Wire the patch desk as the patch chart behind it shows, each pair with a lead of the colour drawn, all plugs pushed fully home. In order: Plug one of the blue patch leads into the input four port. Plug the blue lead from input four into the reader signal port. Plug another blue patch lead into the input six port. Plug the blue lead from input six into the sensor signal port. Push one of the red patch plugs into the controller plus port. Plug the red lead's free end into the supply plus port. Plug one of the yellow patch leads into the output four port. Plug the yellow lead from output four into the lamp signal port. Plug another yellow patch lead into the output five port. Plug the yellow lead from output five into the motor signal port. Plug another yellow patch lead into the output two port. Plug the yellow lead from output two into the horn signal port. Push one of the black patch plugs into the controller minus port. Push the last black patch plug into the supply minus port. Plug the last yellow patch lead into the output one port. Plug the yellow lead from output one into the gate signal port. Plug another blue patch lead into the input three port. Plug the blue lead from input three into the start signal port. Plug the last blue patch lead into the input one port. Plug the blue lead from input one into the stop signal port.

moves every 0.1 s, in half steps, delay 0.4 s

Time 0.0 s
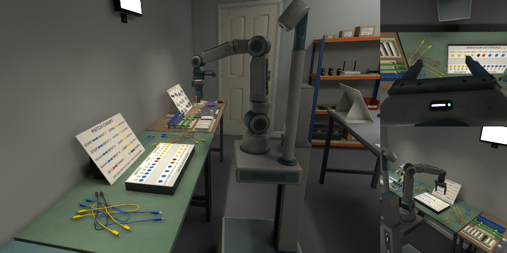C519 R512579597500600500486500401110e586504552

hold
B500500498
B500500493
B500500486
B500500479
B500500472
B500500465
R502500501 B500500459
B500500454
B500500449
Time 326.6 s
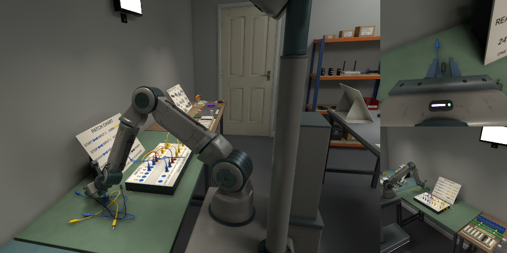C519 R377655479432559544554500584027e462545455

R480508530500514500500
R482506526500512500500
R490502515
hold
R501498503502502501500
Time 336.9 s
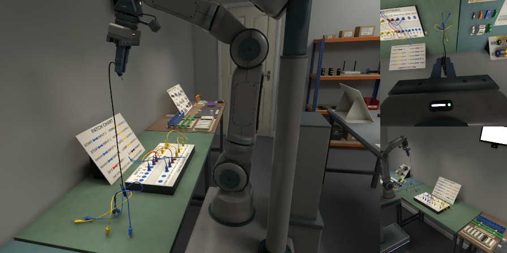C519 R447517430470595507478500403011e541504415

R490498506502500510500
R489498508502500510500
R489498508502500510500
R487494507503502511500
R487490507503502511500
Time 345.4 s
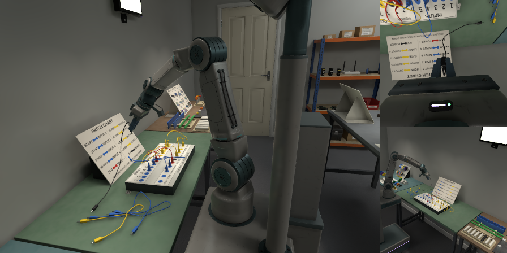C519 R431592509445583512478500402011e513508441

R544574589501502503500
R540584578
R528590555502500501500
R516592533502500501500
R508582515
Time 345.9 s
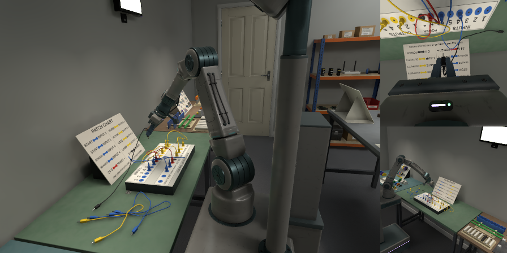C519 R444610535444582512478499402011e510517463

R503566504
R501548498
R501536498
R500524500
R500514500
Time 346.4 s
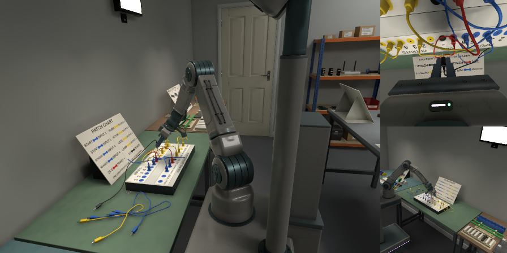C519 R449633546443581513478500403011e510528479

R501506498
hold
R500500500
hold
hold
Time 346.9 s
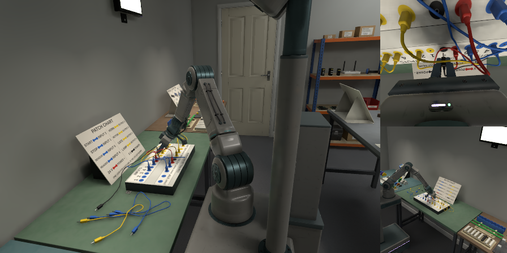C519 R449640546443581513478500403011e510530482

hold
hold
hold
R500502500
R501506498
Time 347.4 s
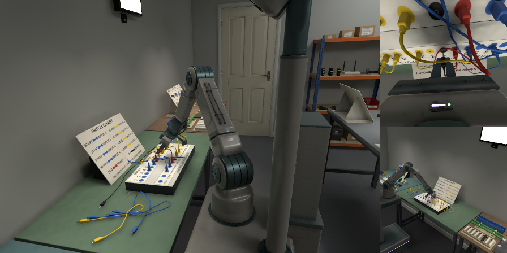C519 R449640546443581513478500403011e510530482

R501510498
R500512500
R500512500
R500510500
R500510500
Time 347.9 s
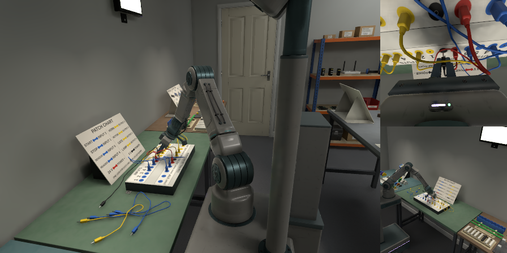C519 R450641545443581513477500403011e510531483

R500514500
R502514501
R502516501
R502516501
R502520501
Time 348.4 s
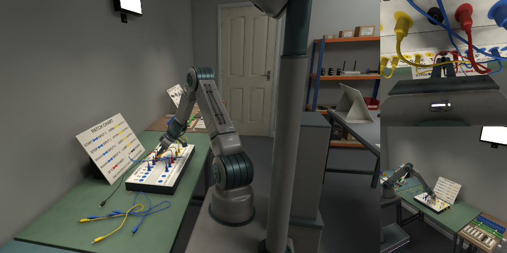C519 R449644545443581513478500403011e510532485

R502522501
R500520500
R500524500
R499502502500500500500
R499502502499500497500
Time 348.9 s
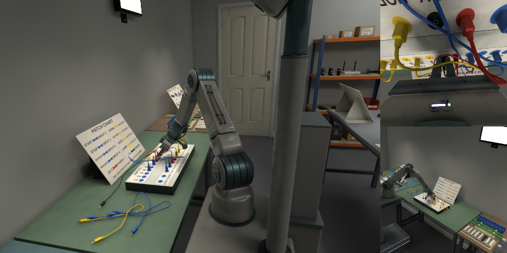C519 R449646545442580513478500402011e511534486

hold
hold
hold
hold
R500500500500500500500
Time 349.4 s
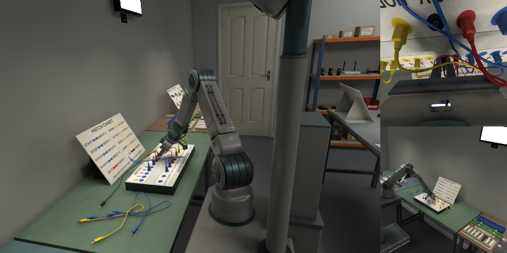C519 R449646545441580513478499402011e512534486

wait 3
R500500500500500500515
R500500500500500500505
hold
hold
R500500500500500500484
hold
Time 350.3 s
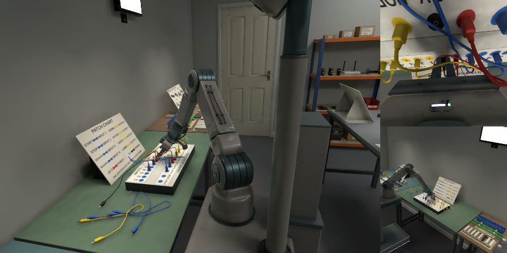C519 R449646546442580513478500402024e511534486

hold
R500504500
R500508500499500497500
R500512500
R502518501
R502522501
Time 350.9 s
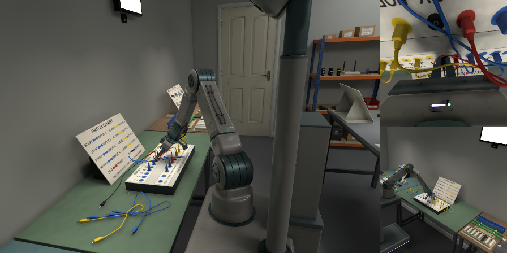C519 R449646545442580513478500402011e511534486

R500524500
R499502502499500497500
hold
hold
hold
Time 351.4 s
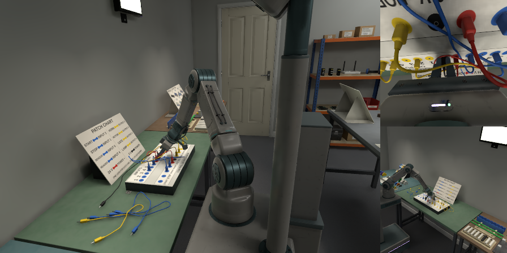C519 R449646545441580513478500402011e512534487

hold
hold
R500500500
hold
hold
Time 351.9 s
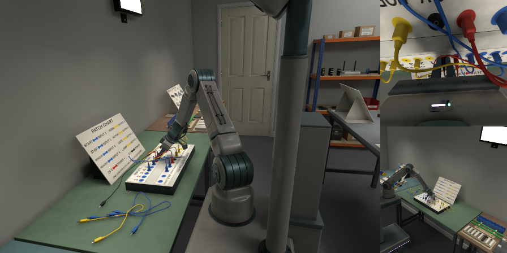C519 R449646546442580513478499402011e511534486

hold
R500500500500500500514
R500500500500500500510
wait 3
R503494499
R505486498501502498500
R510476498
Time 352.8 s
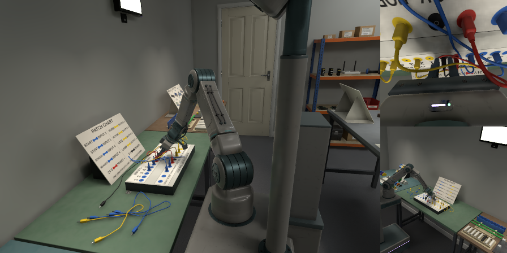C519 R449646546442580513478500402021e511534486

R511466497
R513456498
R514448496500500500506
R508448497
R500446496497504501500
R487438486484514505500
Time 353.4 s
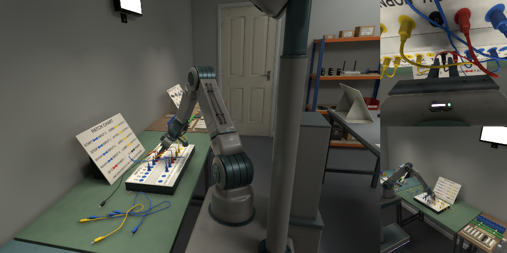C519 R451640545443581513477500403021e512529481

R475434471470526509500
R465450459458536507500
R460470452448538504500
R456486450446538499500
R456492450446540492500
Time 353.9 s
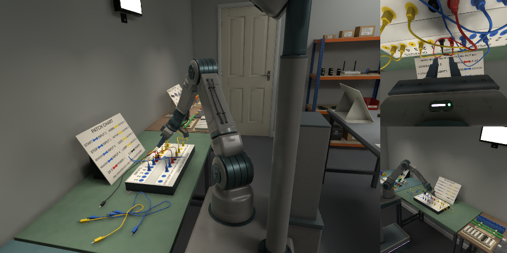C519 R451625543442580512470492405027e512521472

R454496446447542485500
R454500446448542482500
R454502446451542477500
R455500447454542471500
R455500447461544466500
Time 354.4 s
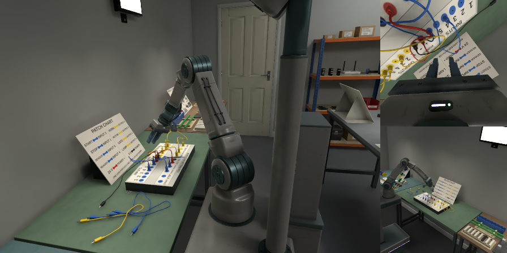C519 R440618530444583494439454435027e503521466

R455500447466546462500
R455500447470546459500
R455502447475548457500
R453502444482548457500
R452504441488542458500
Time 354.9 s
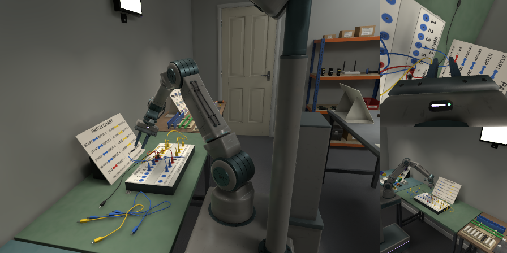C519 R428618515461590478410458486027e489524461

R453510444493524471500
R460518452494508486500
R476522472497502494500
R489520490
R498512499
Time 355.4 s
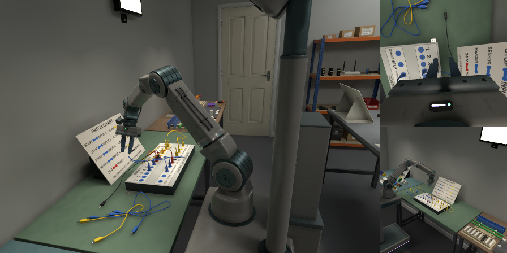C519 R416619500487595472404496529027e474531453

hold
hold
hold
R495502488
R490506472499500502500
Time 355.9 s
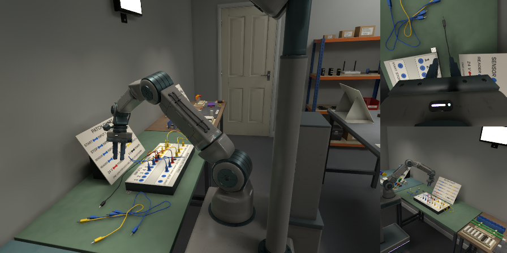C519 R411623495491595471405500531027e471533452

R481510450492498503500
R475514432481498506500
R468520422470496509500
R468524420462494512500
R467538417457494513500
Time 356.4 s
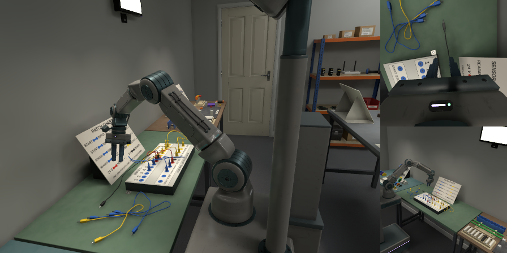C519 R409624489490594468405500530027e471533450

R469554418452494513500e470554536
R474572437453494512500
R485584460456494511500
R493582483469496508500
R498572495484498505500
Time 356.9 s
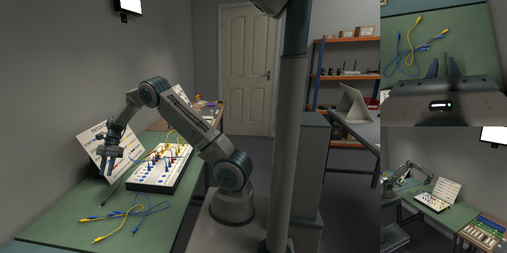C519 R400633467483576438403500526027e466540456

R501550498
R500532500
R501514503
hold
hold
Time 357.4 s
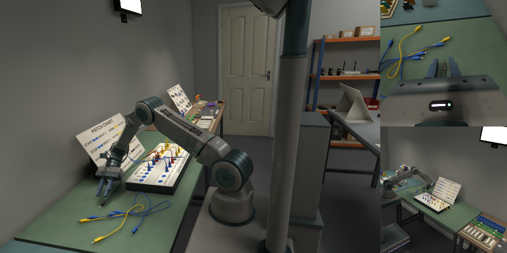C519 R398653462482558421402500522027e460559467

R500500500
hold
R499504502500502500500
R498508504500504500500
R499512502
R498512499500502500500
R498510499
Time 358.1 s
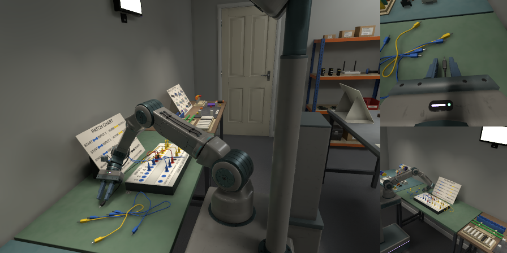C519 R398654462482559421403500522027e459561468

R500510500
R500512500
R500512500
R500512500
R500510500
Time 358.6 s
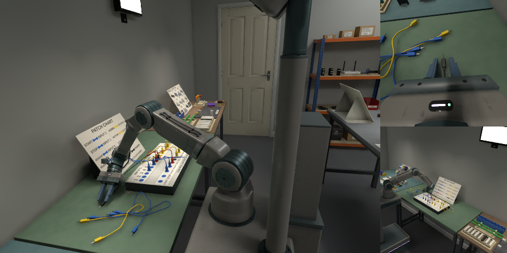C519 R398657462480559421403500524027e459562468

R500500500
hold
hold
hold
hold
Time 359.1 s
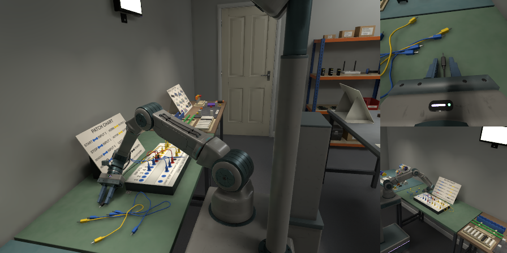C519 R398659462480558421403500524027e458564469

hold
R500500500500500500473
hold
hold
hold
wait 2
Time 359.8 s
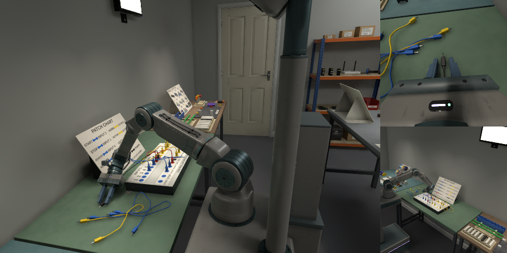C519 R398659462480559421403500524011e458564469

R500480500
R500456500503498499500
R502424501507492499500
R504402502513486498500
R511390513525474495500
R523394526537462494500
R541414546542456497500
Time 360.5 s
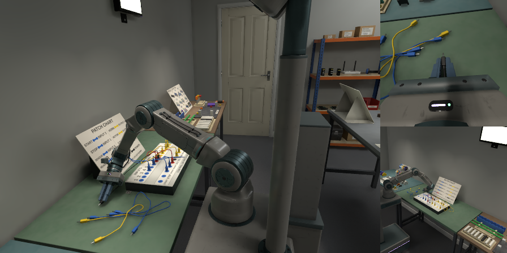C519 R398653462481560422403500523011e460557466

R559438565545454501500
R569464579543456504500
R571482580542456506500
R569494579540458510500
R566496576538458513500
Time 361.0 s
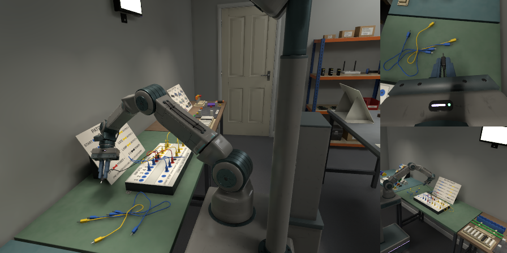C519 R404627470503580441400499493011e466540455

R568496577536460517500
R567496578535460519500
R569496579536460521500
R568494577533460524500
R568494577531460527500
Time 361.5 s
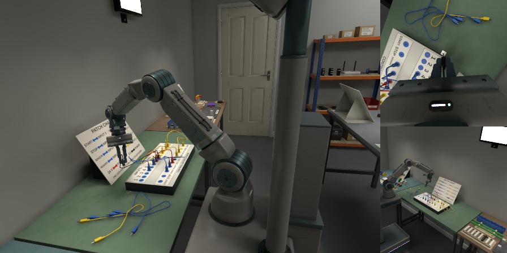C519 R423623491510597477410499455011e477527450

R567494578528460528500
R568494577524460531500
R566496576523460533500
R564496572519462533500
R559496567515464531500
